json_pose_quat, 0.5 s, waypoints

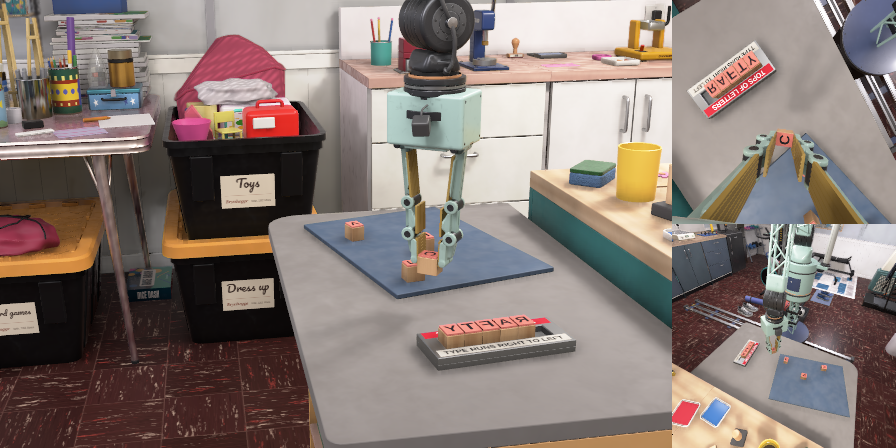R 786 148 804, 0 0 -100, -80 60 0, 31. Base. Camera 466 -1060 1225, 14 95 -29, 99 -15 -2
{"arm": {"position": [0.786, 0.148, 0.804], "rotation": [0.001, -0.447, 0.894, 0.002], "gripper": 0.031}, "base": [0.000, 0.000, 0.000]}

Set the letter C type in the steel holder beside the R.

{"arm": {"position": [0.873, 0.030, 0.808], "rotation": [-0.001, -0.167, 0.986, 0.000], "gripper": 0.026}}
